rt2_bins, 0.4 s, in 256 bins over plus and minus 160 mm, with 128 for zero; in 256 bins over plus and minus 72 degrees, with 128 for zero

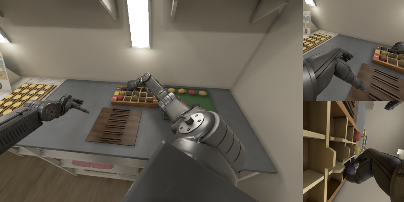R 638 -534 917, 65 -34 -67, 49 87 3, 19, tips 13 17 104, 12 59 105, 6 38 53, -8 35 47, -18 35 43. L 615 -185 1032, -19 -58 -80, -97 22 7, 81, tips 13 10 103, 18 -89 104, 3 -90 105, -11 -90 102, -24 -88 86. Base. Head -54 45. Camera 102 -68 1472, 41 -57 -71, -81 -59 0

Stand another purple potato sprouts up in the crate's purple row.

0 128 128 128 128 128 128 184 126 110 132 126 145 132 128 128 128 128 128 128 128 128 128 128 128 128 128 128 128 0 128 128 128 128 128 128 128 128 128 128 128 128 128 128 128 128 128 128 128 128
